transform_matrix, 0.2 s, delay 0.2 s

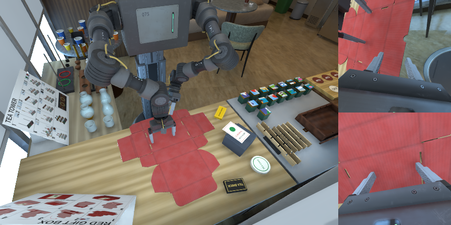R 525 -117 26, 13 0 -99, 5 -100 0, 110. L 366 -25 26, 51 -42 -75, -84 -4 -55, 60. Base. Camera 1017 -266 787, -63 23 -74, 34 94 1
right matrix: 0.990 0.051 0.131 0.525 0.052 -0.999 0.002 -0.117 0.131 0.005 -0.991 0.026; gripper: 0.110
left matrix: -0.200 -0.836 0.511 0.366 -0.905 -0.043 -0.424 -0.025 0.376 -0.547 -0.748 0.026; gripper: 0.060
base: 0.000 0.000 0.000

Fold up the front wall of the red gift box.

right matrix: 0.990 0.052 0.134 0.525 0.052 -0.999 0.003 -0.116 0.134 0.004 -0.991 0.014
left matrix: -0.200 -0.836 0.510 0.371 -0.904 -0.043 -0.425 -0.025 0.377 -0.546 -0.748 0.016
